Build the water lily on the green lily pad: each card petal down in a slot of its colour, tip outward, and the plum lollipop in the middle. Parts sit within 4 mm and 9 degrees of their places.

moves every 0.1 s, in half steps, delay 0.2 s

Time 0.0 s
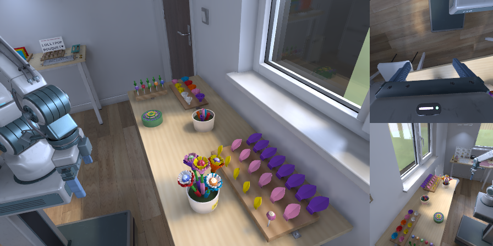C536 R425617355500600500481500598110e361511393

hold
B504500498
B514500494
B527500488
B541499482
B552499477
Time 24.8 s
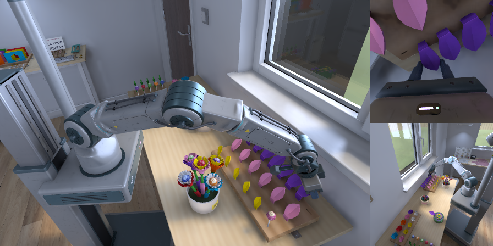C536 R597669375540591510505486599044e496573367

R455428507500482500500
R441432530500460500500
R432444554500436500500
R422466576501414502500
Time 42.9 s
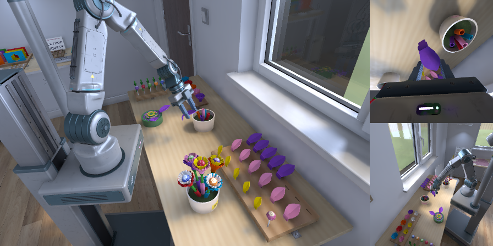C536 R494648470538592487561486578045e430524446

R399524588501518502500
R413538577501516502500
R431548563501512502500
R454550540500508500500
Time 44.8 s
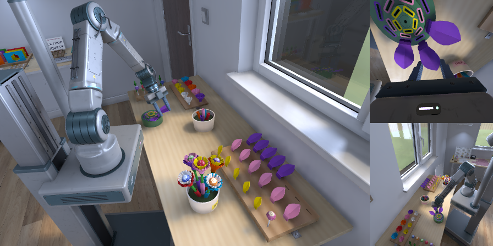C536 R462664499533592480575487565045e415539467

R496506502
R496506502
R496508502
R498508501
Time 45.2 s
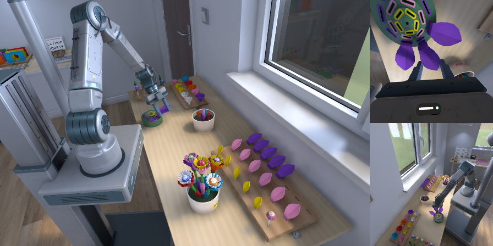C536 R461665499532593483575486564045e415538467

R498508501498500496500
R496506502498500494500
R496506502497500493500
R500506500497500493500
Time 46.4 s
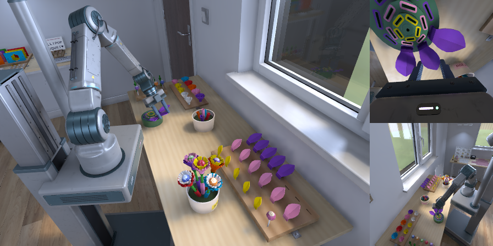C536 R460668500538590480574483565045e410542471

hold
R499498498
R499494498
R500482500
R500466500
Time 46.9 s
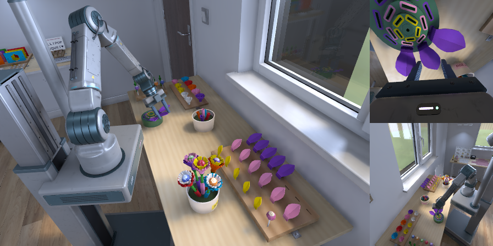C536 R460668500538590480574483565051e410542471

R502448499
R505436496
R520436487500496500500
R543448475500492500500
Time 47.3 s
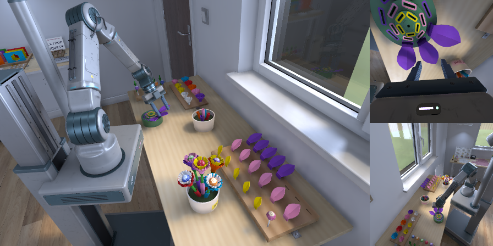C536 R460662500538590480574483565051e410538467

R575468457498488501500
R601486441498484501500
R618496429500482500500
R621498423500480500500
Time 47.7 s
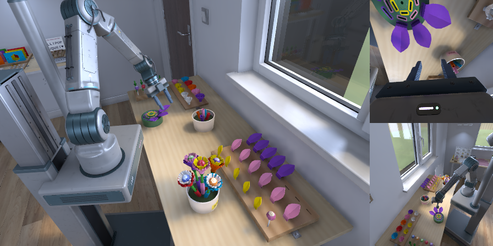C536 R468651495539590482571483568051e414531458

R622498419500478500500
R618500416498478501500
R615500413498480501500
R613500414500480500500
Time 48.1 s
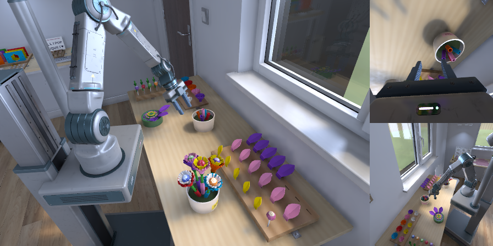C536 R490650482540591487562483577051e427528453

R613498409500478500500
R611498408500478500500
R608498407500480500500
R603500405498480501500
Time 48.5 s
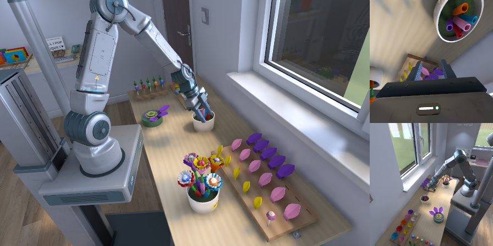C536 R514651464542591493550484585051e444527444

R600500404498480501500
R599500400500480500500
R598500399500480500500
R596500395500480500500
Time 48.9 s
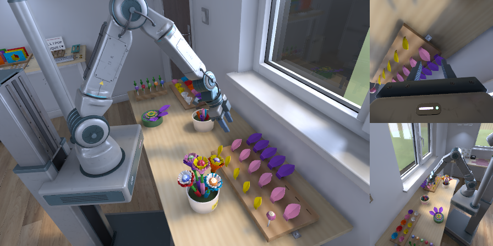C536 R539650443542591499535485593051e462529427

R597504392498480501500
R600512389500478500500e560554363
R599524392500480500500e560570367
R595540402500482500500
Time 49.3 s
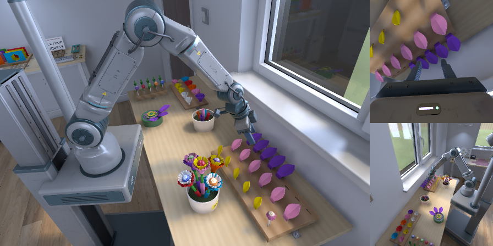C536 R559650422541591504521486597051e476534402

R585552424500486500500
R564554451499490498500
R543548473499494498500
R523536492
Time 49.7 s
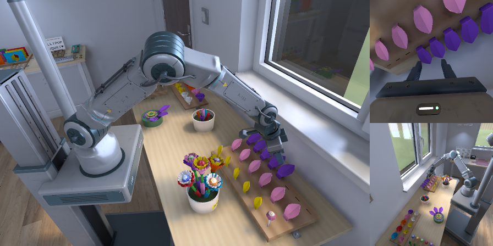C536 R579658402540591510508486599051e488551378

R513526501
R506512504
R503504501
hold
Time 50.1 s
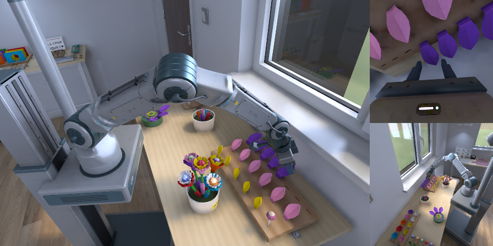C536 R585665399540591511505486599051e493560375

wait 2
R500502500
R502506499
R504514500
R507520501
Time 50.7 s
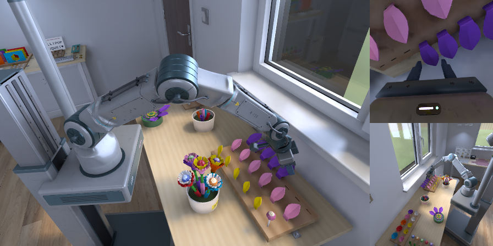C536 R586666399540591510506486599051e493561376

R509524500
R509520500
R505512502
R503506501
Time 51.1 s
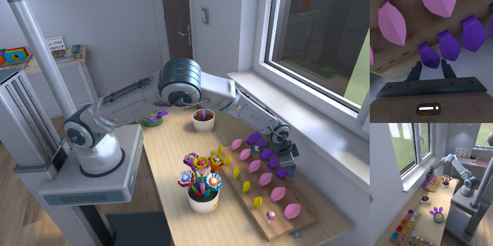C536 R587670399540591510506486599051e495564376

hold
hold
hold
hold
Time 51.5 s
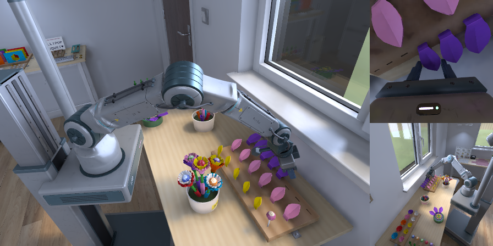C536 R588672399540591510506486599051e496565376

R500500500498500501494
hold
R500500500
hold
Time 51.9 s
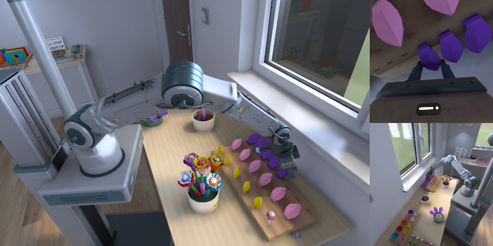C536 R588672399540591510506487599046e496565377

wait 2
R500498500
R500494500
R500484500
R497474499
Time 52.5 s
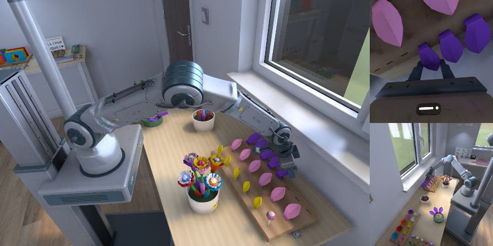C536 R588672399540591510506487599045e496565377

R490458498
R488458498500498500500
R491474500
hold
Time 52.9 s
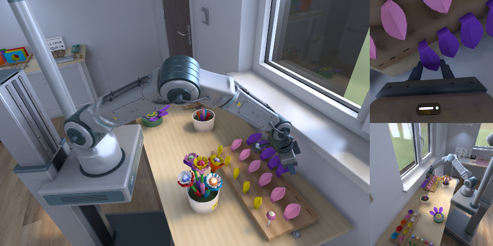C536 R587665399540591509506487599045e494562377

R500502500
R500500500
hold
R500498500
R498494501
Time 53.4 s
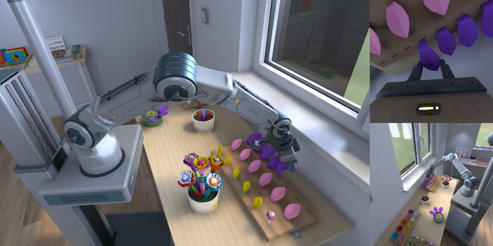C536 R586663399540591510505487599045e493559376

R490480507500492500500
R474466516500482500500
R447452534500462500500
R417440556500442500500
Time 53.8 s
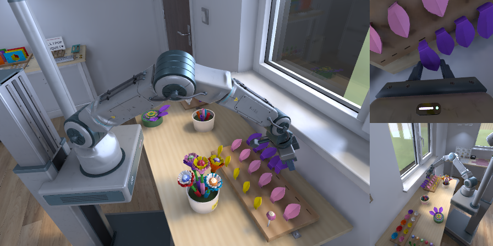C536 R585661400539591511501487599045e492558376

R391444571500424500500
R376456580500414500500
R370474583501408502500
R368488583501408502500e474514439
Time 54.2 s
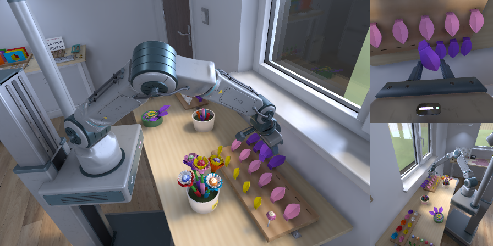C536 R570651409533591524466488593045e482549367

R366498582501408502500e487524449
R365500581500408500500
R364500579500406500500
R364500579501406502500
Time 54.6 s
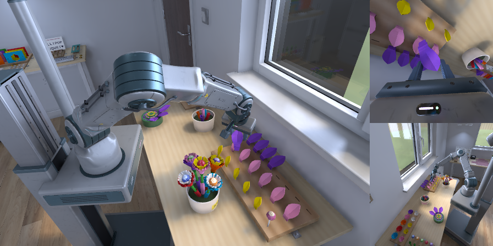C536 R540648428510592539413489548045e476550355

R367500575501408502500
R366500573501408502500e537528519
R365500572500408500500e543528534
R367500571500408500500
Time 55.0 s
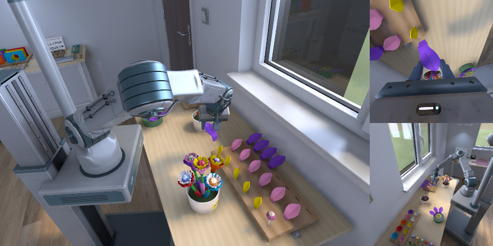C536 R512648443484592537402489485045e478554354

R371500569500408500500
R373500568498410501500
R372502567498410501500
R375500568500410500500e550526624
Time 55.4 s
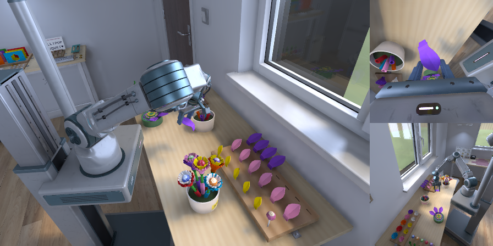C536 R485648458466592519432489427045e488558364

R376500567501410502500e543530638
R378500566501410502500e528528656
R380506565500410500500e512528669
R383516566500412500500e495534679
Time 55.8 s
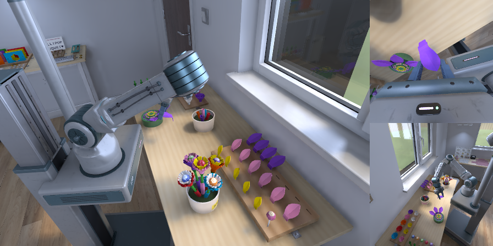C536 R459648472461592493490489401045e498563390

R394530561500420500500e481540672
R408546553500430500500e471546654
R433550538500450500500e473544614
R460548524502470499500
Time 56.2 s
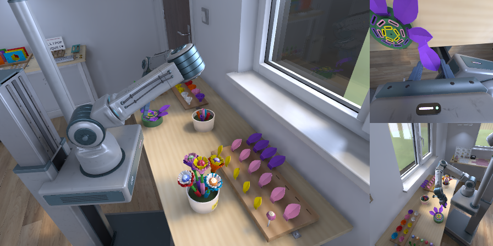C536 R436652485472592472548488413045e498570426

R482540510502486499500
R494530502
R500518500
R500508500
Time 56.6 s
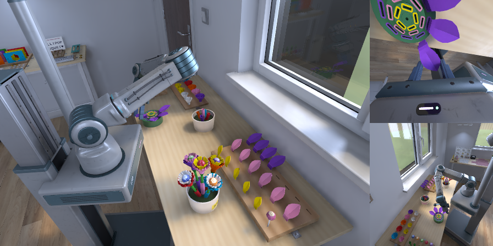C536 R428662489479592467565488425045e493577444

hold
R500500500
hold
hold
R500502500
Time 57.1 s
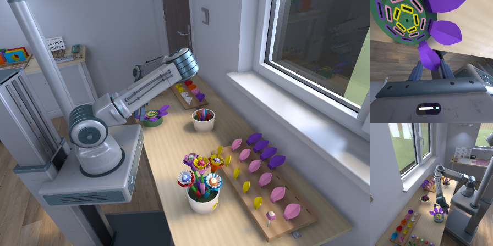C536 R428664489479592467565488425045e493579444

R502502499502500499500
R503504501503498497500
R503506503503498497500
R502506504
R502506504
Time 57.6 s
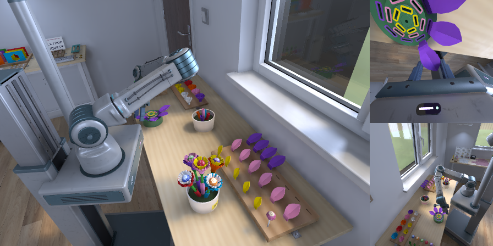C536 R428664489480593468565488425045e493578444

R501508502
R501510502
R501510502498500501500
R502508504496500502500
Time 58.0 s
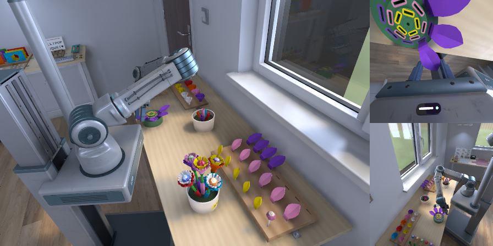C536 R429666490481593469565488425045e493579445

R502506504494500502500
R501506502493500503500
R501506502494500502500
R501506502496500502500
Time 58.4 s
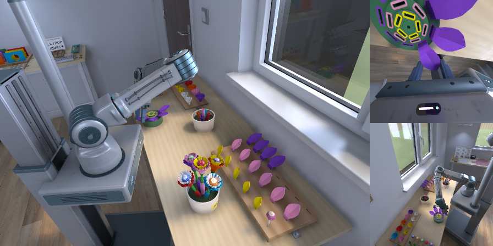C536 R429667491480592467565488425045e493581446

hold
R500502500498500501500
hold
hold
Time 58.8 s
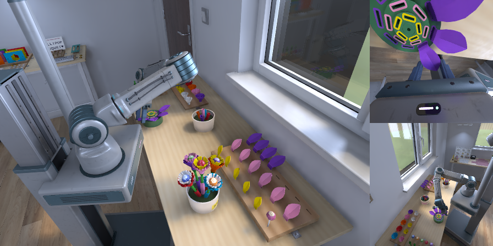C536 R429668491478591464565486426045e493583448

R500500500500500500505
hold
hold
hold
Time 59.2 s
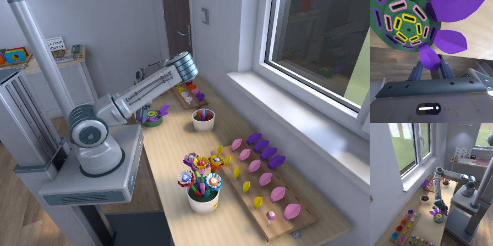C536 R429668491478590463566486426049e493583448

R499498498
R499496498
R500492500
R502480499
R502466499
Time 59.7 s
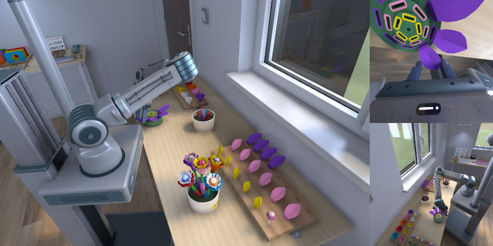C536 R429668491478590463566486426050e493583448

R502454499e501478487
R504448498500504500500e503476481
R519454488500516500500e513472459
R538466477500534500500e524472431
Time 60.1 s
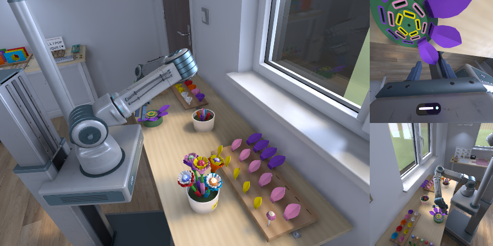C536 R429662491478590463566486426050e493579446

R568480460500558500500e538474387
R592492447500578500500
R609498440502590499500
R616500436502596499500
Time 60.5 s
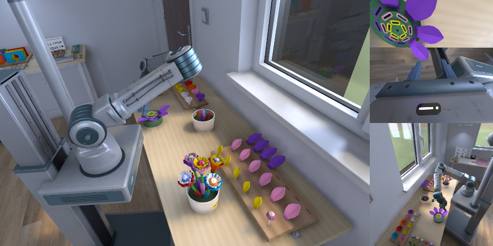C536 R435655488473591468552486416050e497574432

R621500437500598500500e496474325
R623500436500598500500e481478336
R625500437500598500500
R627500436500598500500
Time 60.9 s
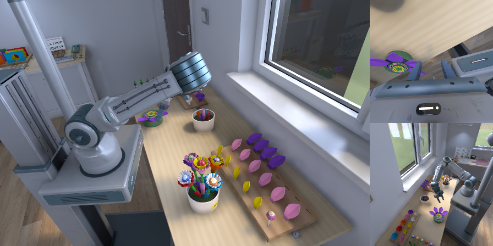C536 R461654474458591495481487403050e500567396

R629500435500598500500
R631500434499598498500
R631500434499598498500
R632500432499598498500e452470451
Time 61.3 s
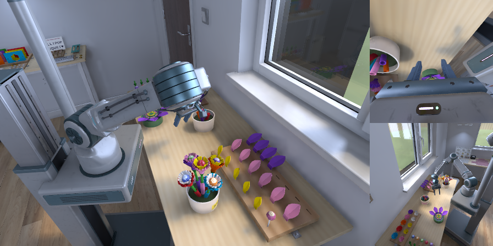C536 R484654462463590521428487432050e491561369

R633500429500598500500
R635500428500598500500
R635500428499598498500
R636500426497598499500
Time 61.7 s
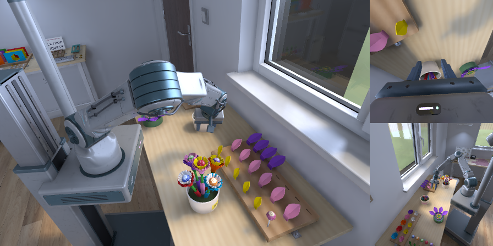C536 R514654446489591541401486504050e482555358

R634500422497598499500
R633502420500598500500
R634506422499596498500
R633514425497594499500
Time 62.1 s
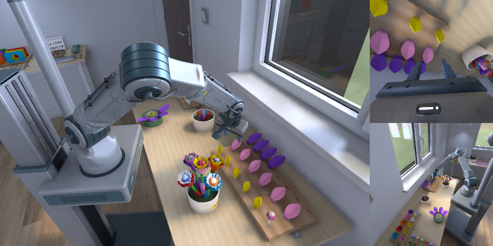C536 R539654433515591539422486561050e478547363

R621526437498582501500
R603536451498566501500
R572540469498544501500
R545538489497524499500
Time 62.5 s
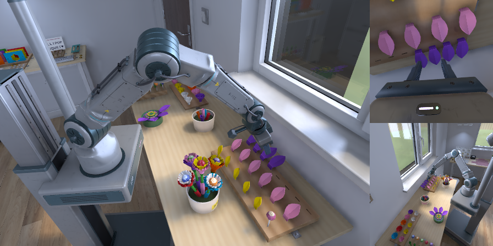C536 R569657415537591519484486598050e485547379

R522530499
R510524502
R503514503
R502508504500500500500
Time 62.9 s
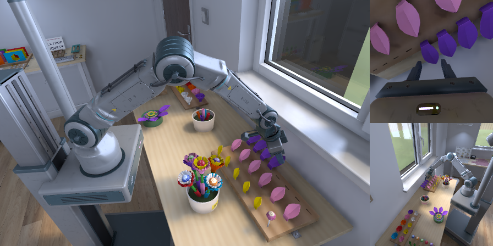C536 R581664411540591510506486599050e492554387

hold
hold
hold
R500502500
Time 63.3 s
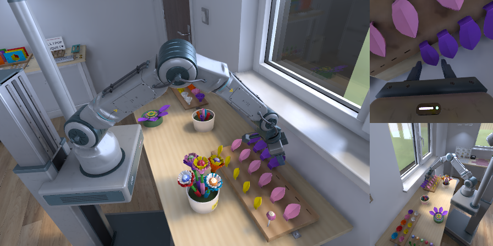C536 R581666411540591510506486599050e493555388

R501506502
R505514502
R508520503
R510524502
R507520501
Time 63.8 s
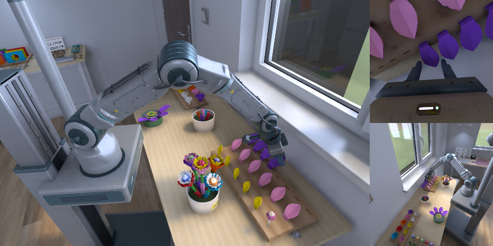C536 R582668411540591510506486599050e494556388

R505514502
hold
R502502499
hold
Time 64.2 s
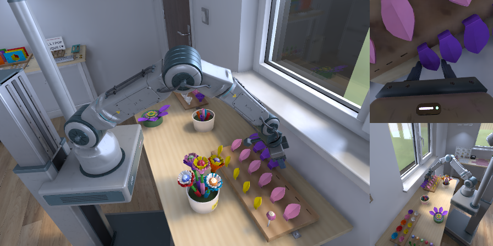C536 R583672412540591510505486599050e496560389

hold
hold
R500500500500500500494
hold
hold
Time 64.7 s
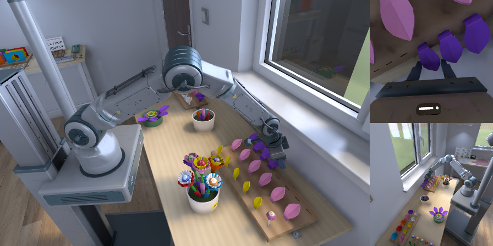C536 R584672412540591510506486599050e496560389

hold
hold
hold
R500498500
